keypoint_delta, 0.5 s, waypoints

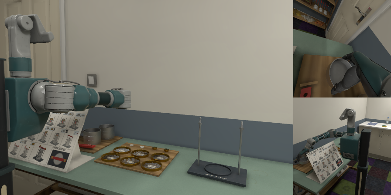R -464 331 1279, -1 100 0, -56 -1 83, 96, tips 15 -11 123, 21 105 124, 3 104 126, -13 101 122, -27 100 104. Base. Camera 416, 0 10 100, 100 -2 0

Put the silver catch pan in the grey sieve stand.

R554403457486501505512500498t499537503i499479505m500489501r500494501l500501500
